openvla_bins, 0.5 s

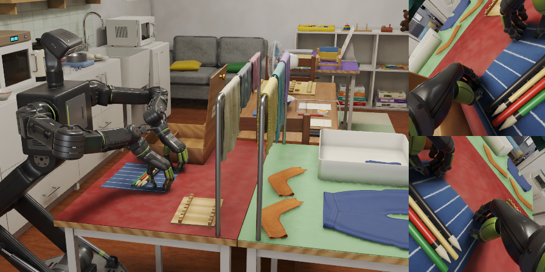R -164 179 1869, -2 95 30, 100 0 8, 21, tips 15 29 124, 21 65 125, 4 66 125, -13 63 122, -27 65 109. L -122 127 2037, 0 95 32, -87 -16 46, 10, tips 16 -39 121, 21 -62 123, 4 -64 124, -13 -63 122, -28 -66 109. Base. Camera 1527, -1 -95 -30

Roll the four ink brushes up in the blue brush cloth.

129 125 127 129 129 126 0 129 137 125 128 122 127 128 124 127 128 126 128 128 126 128 129 126 126 127 128 127 1 129 123 127 128 133 127 128 132 128 128 131 128 128 132 128 128 128 128
